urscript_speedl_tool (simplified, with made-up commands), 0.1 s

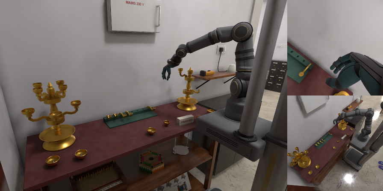R 155 246 1105, -7 100 -2, -45 -1 89, 22, tips 13 23 104, 21 57 106, 5 57 105. Base. Camera 523, 0 32 95, 100 -1 0

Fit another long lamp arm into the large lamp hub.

speedl(in_tool([0.151, 0.066, 0.064, -0.14, 0.13, 1.26]), a=5)
rq_move(187)
set_thumb([0.000, 0.000, 0.000])
set_index([0.000, 0.000, 0.000])
set_middle([0.000, 0.000, 0.000])
set_base([0.000, 0.000, 0.00])
